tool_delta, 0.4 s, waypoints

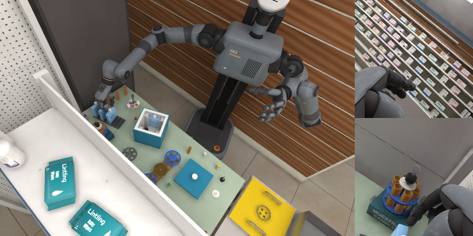R -280 919 675, 13 98 -12, -61 -2 -79, 20, tips 17 21 124, 26 72 125, 6 44 75, -13 40 67. L 347 508 449, -99 1 -10, -10 21 97, 96, tips 17 13 122, 29 -106 123, 6 -107 125, -18 -107 121. Camera 1049, 10 82 56, 99 -12 0

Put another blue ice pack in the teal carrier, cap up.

R497501519500500501488t500508500i500491500m500500500r500500500 L500500500500500500500
